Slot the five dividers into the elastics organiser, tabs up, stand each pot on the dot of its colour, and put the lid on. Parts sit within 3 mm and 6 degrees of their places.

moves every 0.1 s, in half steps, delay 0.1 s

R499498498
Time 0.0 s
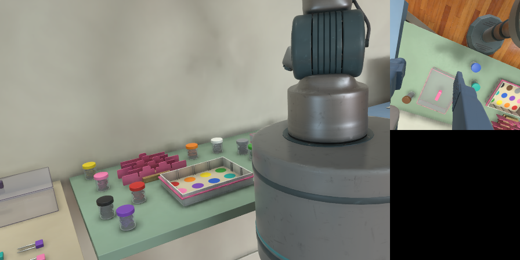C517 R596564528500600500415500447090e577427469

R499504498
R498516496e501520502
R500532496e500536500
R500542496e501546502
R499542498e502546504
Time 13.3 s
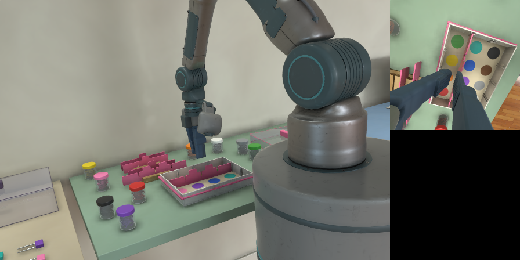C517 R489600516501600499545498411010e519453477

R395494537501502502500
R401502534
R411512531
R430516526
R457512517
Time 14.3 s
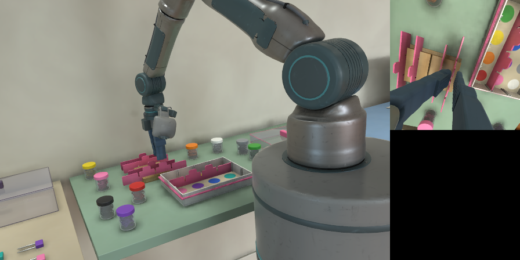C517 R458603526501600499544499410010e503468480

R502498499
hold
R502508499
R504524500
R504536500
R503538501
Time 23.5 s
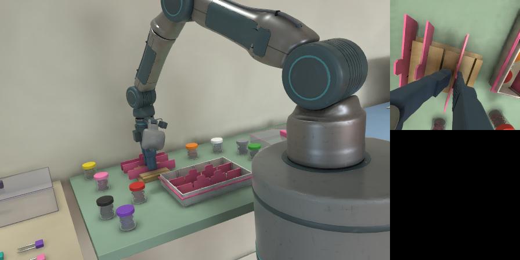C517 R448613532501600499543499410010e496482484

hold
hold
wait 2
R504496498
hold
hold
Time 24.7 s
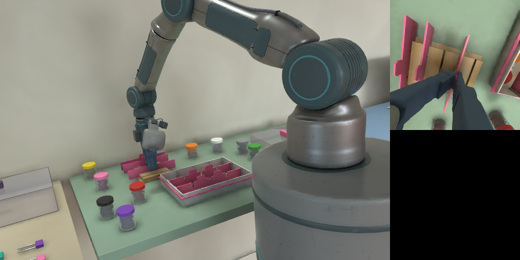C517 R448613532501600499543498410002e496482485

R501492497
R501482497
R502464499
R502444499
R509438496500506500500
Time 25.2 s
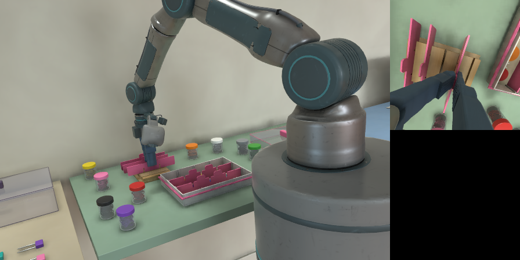C517 R448608532501600499543499410002e497479484

R521446487500516500500
R536456478500532500500
R553464467499550498500
R565476461499560498500
R568488457499562498500
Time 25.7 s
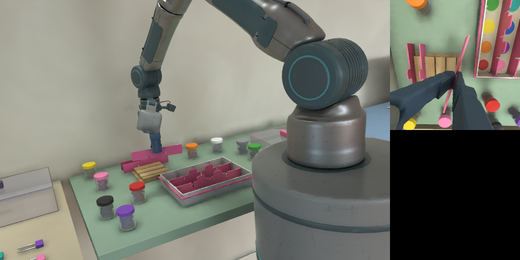C517 R457596526501600499515499401002e503466478

R568496457498564496500
R568498457498564496500
R566498458498562496500
R566496458499562498500
R568498457499564498500
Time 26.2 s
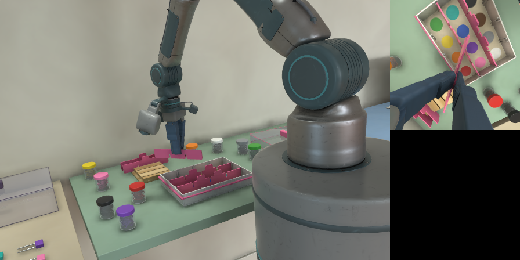C517 R475596515502600498456499410002e512456474

R567502455499564498500
R563508457496560497500
R559512461496556497500
R546512470499544498500
R529506481500528500500
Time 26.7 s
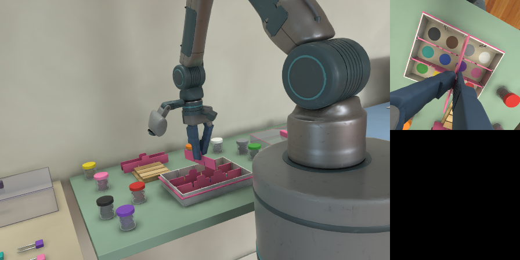C517 R492598505502600495415499448002e519450472

R515502490500514500500
R507502496
R502504499
hold
hold
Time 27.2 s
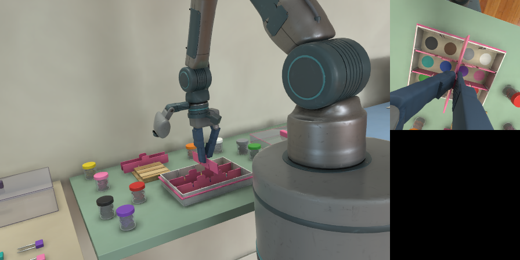C517 R495600503501600495410499456002e520450473

R501496497
hold
hold
R502506499
R501512497498498501500
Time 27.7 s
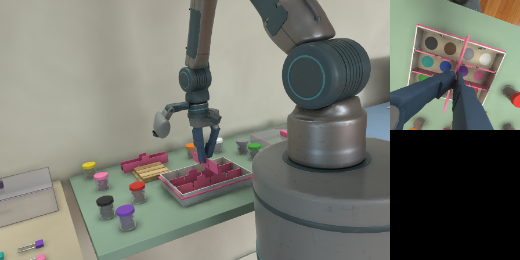C517 R495600503501600495410499456002e520450473

R501512497
R502508499
R502504499
hold
hold
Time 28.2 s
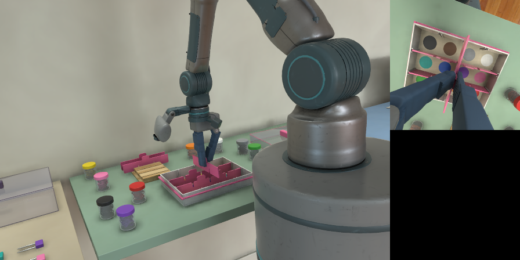C517 R495603503501600494411498455002e519452475

R500500500
R500504500
R500510500
R500512500499500498500
R501508502
R499506503
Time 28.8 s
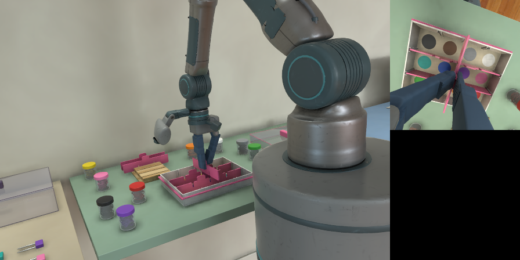C517 R494605503502600494411499455002e518454476

R500512500503500501500
R503520496504500503500
R503526496506500504500
R504530498509500504500
R502524499
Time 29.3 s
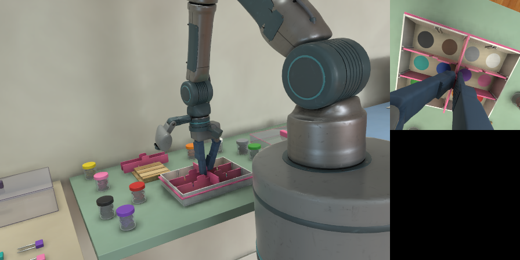C517 R494611503500600497411499455002e516457479

R501514497504500503500
hold
R502500499
R502498499
hold
R502498499500500500510
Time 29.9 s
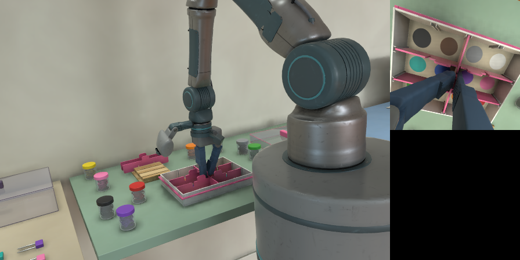C517 R494614503498600499411498455002e514459480

R502498499500500500504
hold
R499494498
R498486496
R499460498
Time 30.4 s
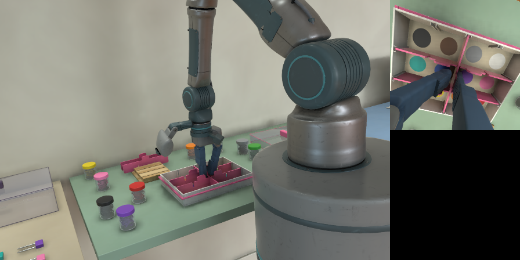C517 R494613503499600499411498455010e514459480

R498436501500498500500
R488436511500490500500
R472454525500478500500
R448472548499460498500
R430482566499444498500
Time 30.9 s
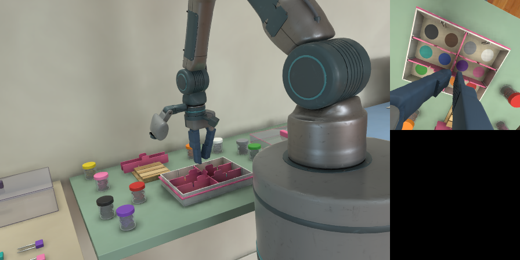C517 R489600507499600499417498444010e518451473

R422490573500436500500
R421496571501436502500
R421498571501436502500
R422498573500436500500
R422498573502438499500
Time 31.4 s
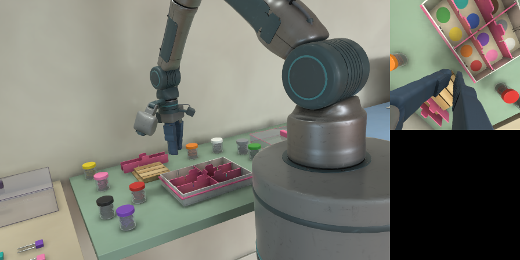C517 R468599527500600498463498407010e510461479

R422498573503438501500
R422498573501436502500
R424500572501438502500
R429508567501442502500
R438514558501450502500
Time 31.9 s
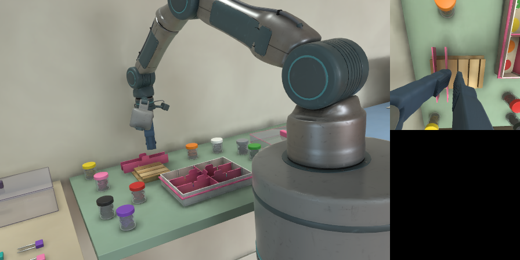C517 R446599546501600498521498402010e500480487

R456512542504464503500
R476506523504480503500
R491502509501492502500
R499504503501498502500
hold
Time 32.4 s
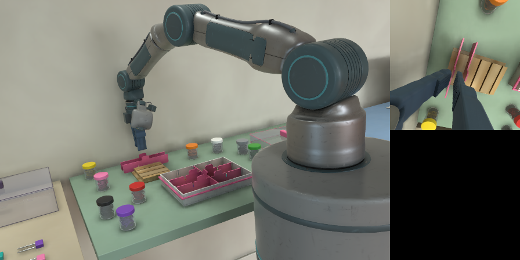C517 R437602554501600498544498410010e495496491

hold
hold
hold
R501516497
R500534496500502500500
R501542497
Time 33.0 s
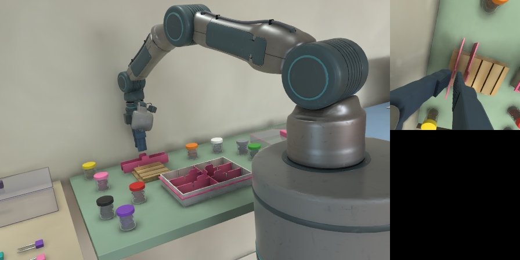C517 R437604554500600499544499410010e495497492

R502534499
R503524501
R501512502
R501504502
hold
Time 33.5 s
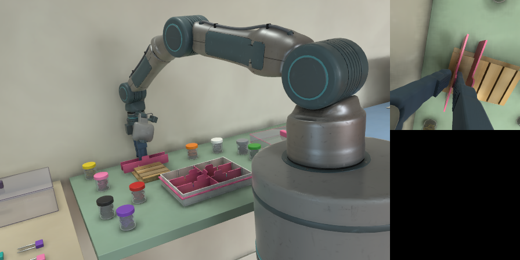C517 R437613554501600499543498410010e494504493

hold
hold
R504496498500500500490
hold
hold
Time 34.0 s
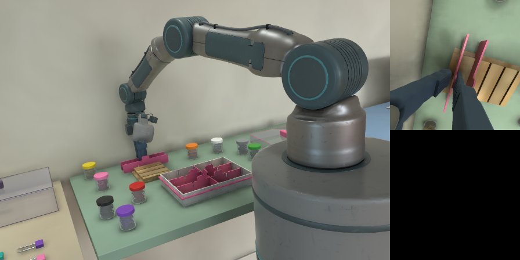C517 R437613554501600499543499410009e494504493

R502498499
R502492499
R502482499
R502464499
R501444497
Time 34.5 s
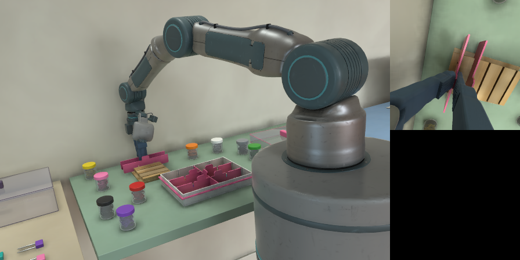C517 R437612554501600499543498410002e494503493

R512436492500506500500
R529438481500516500500
R554450466500532500500
R581466448499550498500
R598482437499560498500
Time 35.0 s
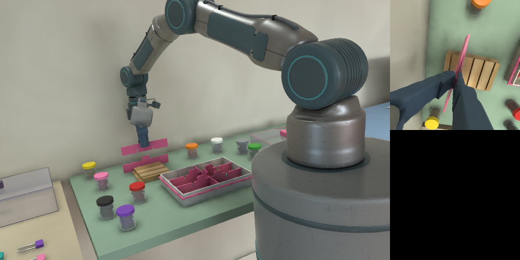C517 R442598551500600499531499405002e498486489

R603492433498562496500
R603496433498564496500
R603498433498564496500
R603498433498562496500
R603498433498562496500
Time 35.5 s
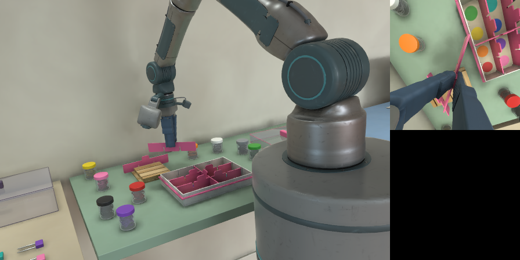C517 R469596534501600499473499404002e511463482

R603498433496564497500
R601498434496564497500
R596502436497560499500
R589512442499556498500
R571514453498544496500
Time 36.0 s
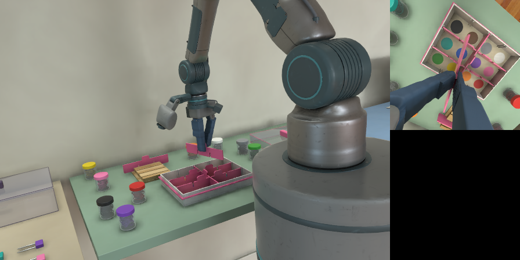C517 R497596517501600496423498436002e524451477

R543510470499528498500
R521506485499514498500
R508506494
hold
hold
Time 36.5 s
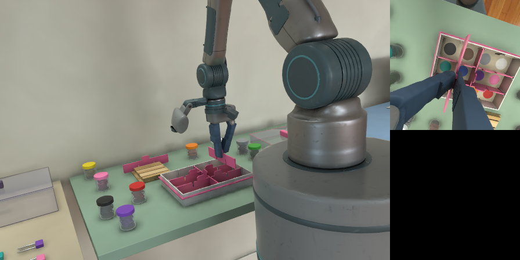C517 R508599510502600495410499456002e528449477

hold
R500508500498498501500
R501520502498496501500
R501526502
R500524500
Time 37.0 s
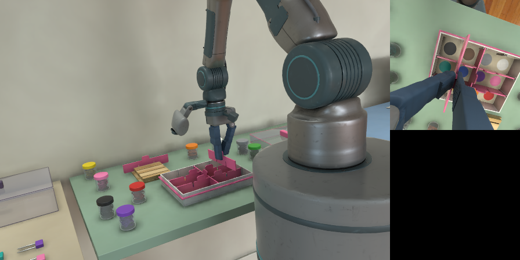C517 R508602510502600494411499455002e527451479

R498514501
R498508501
R500512500501500502500
R501518497504500503500
R503526496506500504500
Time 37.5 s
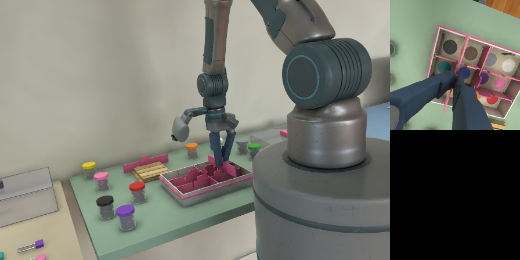C517 R507607511501600494411498454002e525455482

R503532496509500504500
R501524497
R501514497503500501500
hold
hold
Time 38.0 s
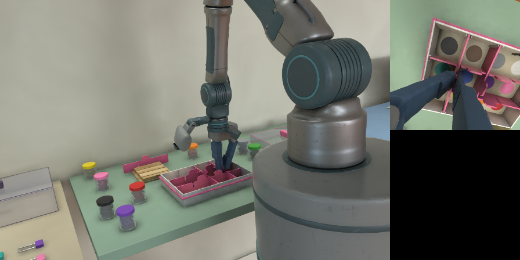C517 R508614510499600499411498455002e523459486

hold
hold
R502498499500500500510
R502498499500500500504
hold
R499496498
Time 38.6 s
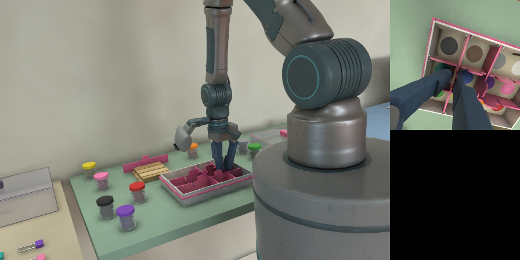C517 R508614510499600499411498455015e523459486

R496486497
R496458497
R497436499500498500500
R486438507500488500500
R468454516500476500500
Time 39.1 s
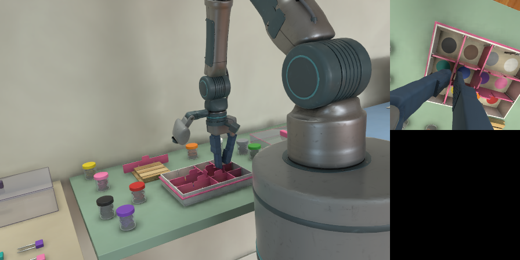C517 R507606510499600499411498454010e526453481

R438470533500460500500
R418480546500444500500
R407490551500438500500
R407496551500438500500
R407498551500438500500
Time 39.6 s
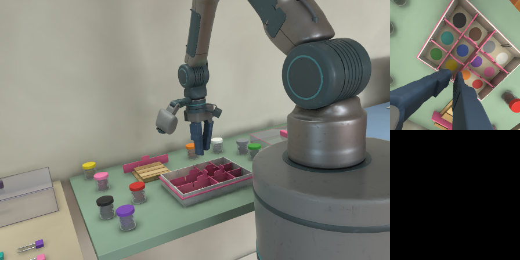C517 R489599520499600499437498422010e520454478

R407498551501436502500
R409498550501436502500
R410498552501438502500
R408498553501438502500
R410500552501438502500
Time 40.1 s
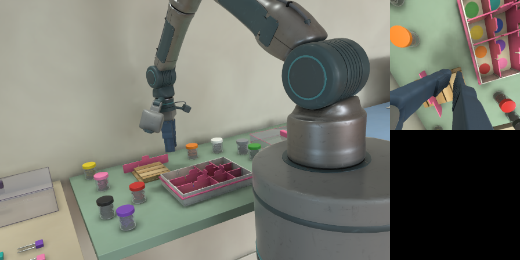C517 R463599534500600498492498400010e508467483

R416508547503442501500
R427516541503450501500
R449514528501466502500
R472508516501480502500
R490502507
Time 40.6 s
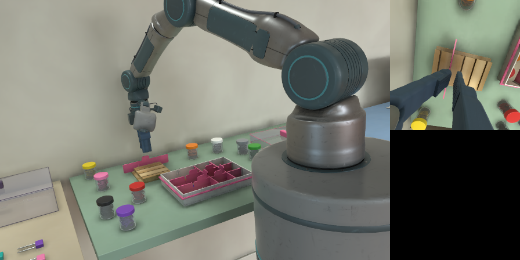C517 R442602545501600498540498408010e497486488

R498502501
R502502499501500502500
R504500498
hold
hold
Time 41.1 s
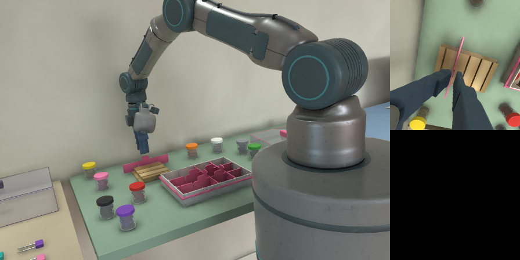C517 R440603546501600499544498410010e496488488

R503516501
R503534501
R504542500
R504536498
R502524499
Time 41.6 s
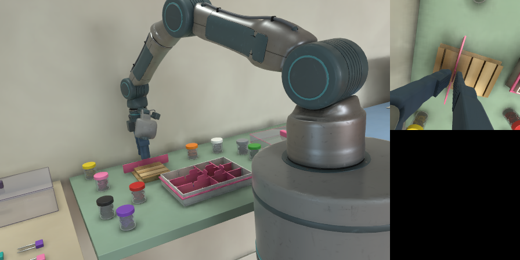C517 R441609546501600498544498410010e495492489

R499512503
hold
hold
R502496499
hold
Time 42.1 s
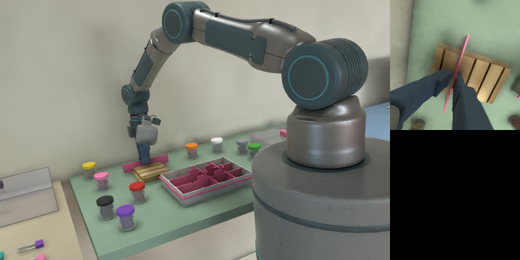C517 R440613547500600499544499410010e495495490

R502498499500500500490
hold
hold
hold
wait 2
R502494499
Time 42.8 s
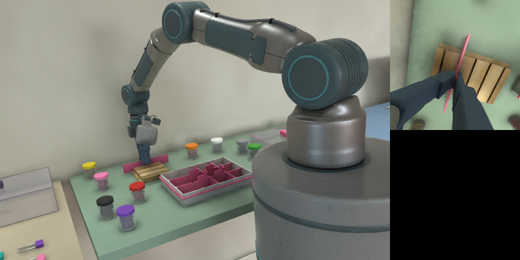C517 R440614547501600499544499410002e495495490

R502486499
R502476499
R504456498
R505438497500502500500
R512436487500512500500
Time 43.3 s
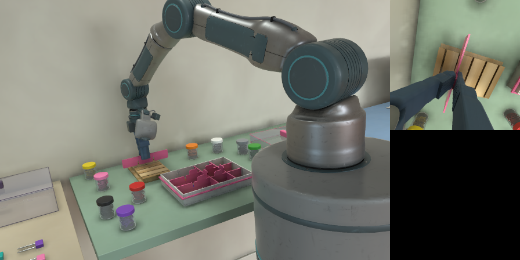C517 R440607547500600499543499410002e495492489

R524448472499524498500
R538462452499540498500
R553472435501554497500
R560484427501562497500
R559492426499564498500
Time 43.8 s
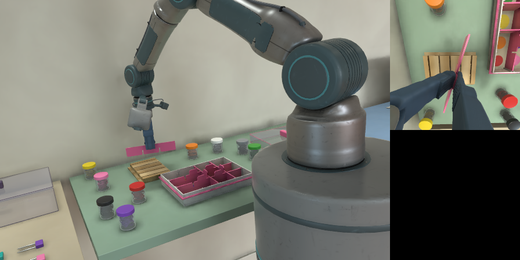C517 R450596535501600500509500400002e501474483

R560498427497564499500
R560498427497564499500
R559496426498562496500
R557496427498562496500
R557500427497564499500
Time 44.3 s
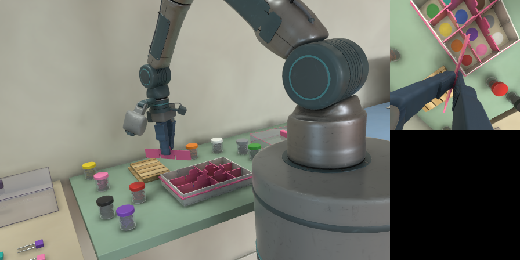C517 R466596516502600498451499413002e507459474

R558502428497564499500
R554508433497558499500
R546512441497550499500
R533510459497536499500
R521506476499520498500
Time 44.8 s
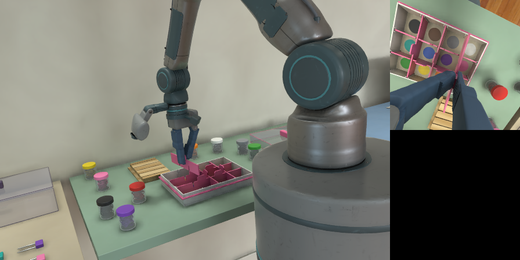C517 R480598499501600495413499450002e512451469

R510504488499508498500
R504504496
R502502499
hold
hold
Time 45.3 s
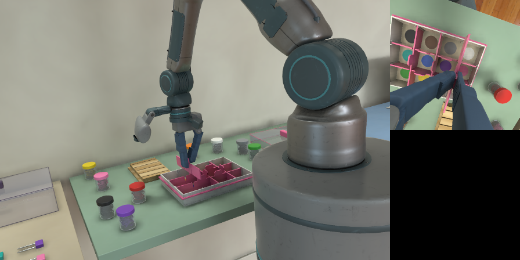C517 R481600497502600495411499455002e512451468

R502508499
R502520499498498501500
R501526502
R501524502
R501514502500500500500
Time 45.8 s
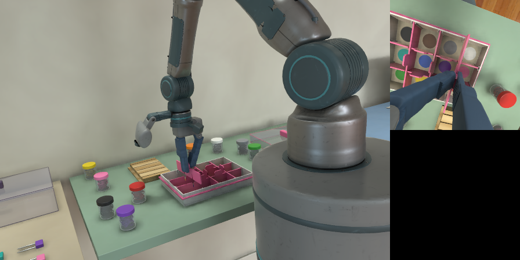C517 R481605497501600494411498455002e511454471

R499508503
R500512500
R502518499504500503500
R504526498506500504500
R503530496509500504500
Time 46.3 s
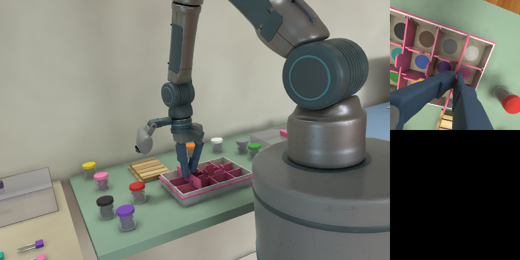C517 R481609497500600495411498455002e508457473

R503524496
R502514499504500500500
R502504499503500501500
R502500499
hold
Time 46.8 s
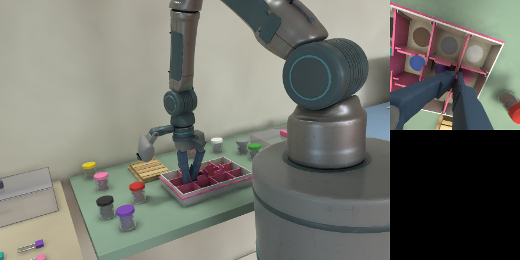C517 R481614497499600499411499455002e506460474

hold
R502500499500500500510
R502500499500500500504
R502498499
R499492498
R499472498
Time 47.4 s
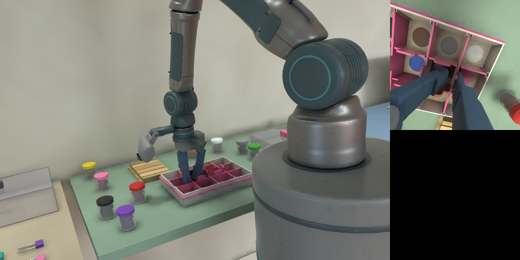C517 R481614497499600499411499455012e506460474

R501444497
R502442499
R502468499
hold
R502500499
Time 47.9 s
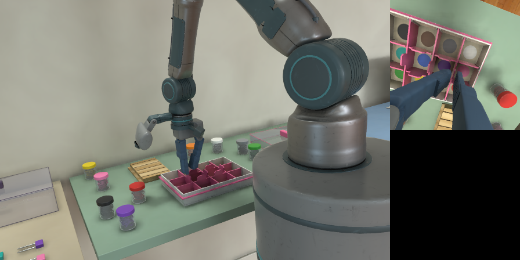C517 R481605497499600500411499455010e510454470

hold
hold
R480478501500494500540
R454462505499486503540
R419464512497476504540
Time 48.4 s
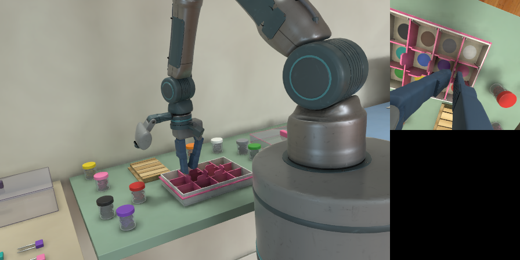C517 R479603497499600499412499453012e510453469

R389480515497470504522
R375492518497466504500
R376496515496464506500
R378496516496464506500
R377498517496464506500
